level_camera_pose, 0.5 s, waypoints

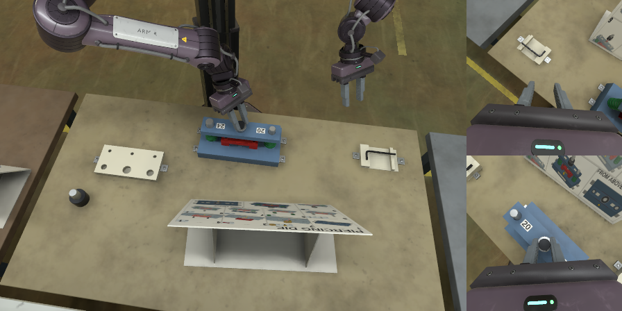R 18 771 514, 29 90 -33, -75 0 -67, 23. L 354 749 583, 22 86 -46, -90 0 -43, 40. Base. Camera 902, 0 89 47, 100 1 0
R505693378529590467425500433023 L589687396522586454410500457040 B500500500

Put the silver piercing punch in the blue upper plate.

R504693378529590467425500433050 L588687396
